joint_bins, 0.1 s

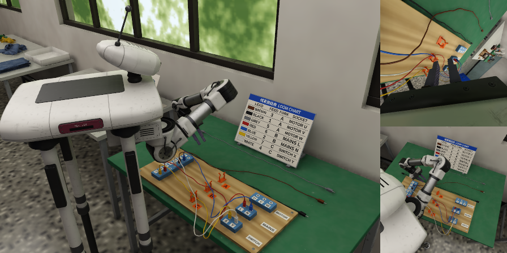R joints -11 119 -107 122 -69 106 51, 474 245 196, 35 -60 -72, 85 -12 51, 21. Torso joints 674. Base. Camera 116 -1170 1080, 18 86 -48, 97 -23 -5

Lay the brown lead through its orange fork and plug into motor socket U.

139 127 130 130 121 129 136 48 128 128 128 128
